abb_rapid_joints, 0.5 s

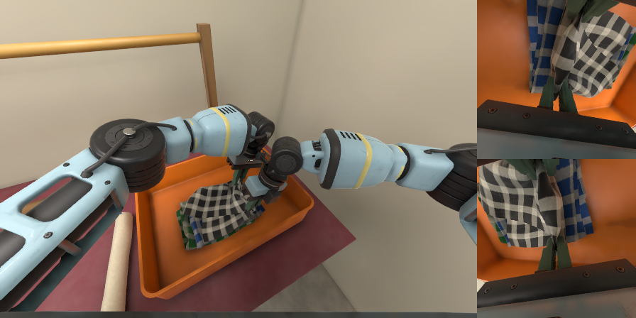R joints 110 31 -96 107 94 -65 47, 441 -39 866, -10 34 -93, 43 -83 -35, 5. L joints 117 -8 -109 49 -77 96 82, 539 5 864, -20 29 -94, -41 84 35, 10. Torso joints 406. Base. Head 0 45. Camera 195 0 1314, 71 0 -70, 0 -100 0
T_ROB_R: MoveAbsJ [110.5,31.1,-95.8,106.7,93.8,-65.2,46.6], vmax, fine, tool0;
T_ROB_R: g_MoveTo 5.4;
T_ROB_L: MoveAbsJ [116.7,-8.3,-109.0,49.2,-76.9,96.5,82.3], vmax, fine, tool0;
T_ROB_L: g_MoveTo 10.1;
Set_torso [405.9];
Set_base [0.0,0.0,0.0];
Set_head [0.1,44.8];

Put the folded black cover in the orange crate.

T_ROB_R: MoveAbsJ [109.0,32.1,-96.5,105.7,93.1,-64.1,44.5], vmax, fine, tool0;
T_ROB_R: g_MoveTo 5.1;
T_ROB_L: MoveAbsJ [114.6,-11.3,-109.7,43.8,-77.7,95.8,80.2], vmax, fine, tool0;
T_ROB_L: g_MoveTo 5.9;
Set_base [-0.1,0.0,0.0];
